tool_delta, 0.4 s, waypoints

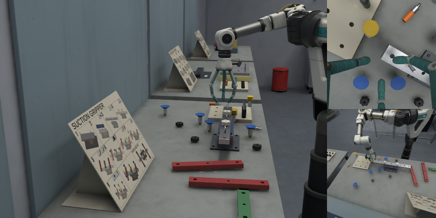R 283 466 1806, 0 100 -3, -20 -3 -98, 52, tips 0 -32 199, 28 16 199, -28 16 200. Base. Camera 603, 0 27 96, 100 0 0

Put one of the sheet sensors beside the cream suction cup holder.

R614510515502500552499t500501500i500500500m500500500 B500500500
